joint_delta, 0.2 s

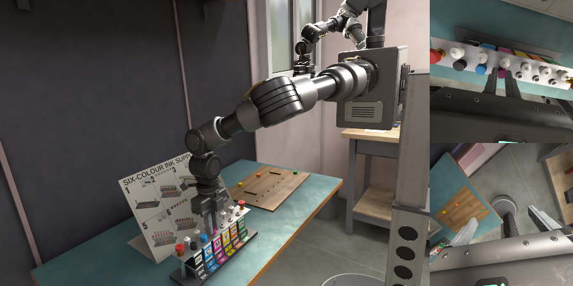R joints 144 38 -126 125 -68 34 -164, 420 -280 431, 0 -1 -100, -42 -91 0, 110. L joints 95 82 -122 82 -64 4 87, 357 672 119, 0 0 -100, -7 -100 0, 17. Torso joints 911. Base. Camera -133 1209 606, 61 -74 -28, -78 -61 -10

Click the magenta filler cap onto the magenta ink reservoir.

R500501500501500499500500 L501501501501498499500513
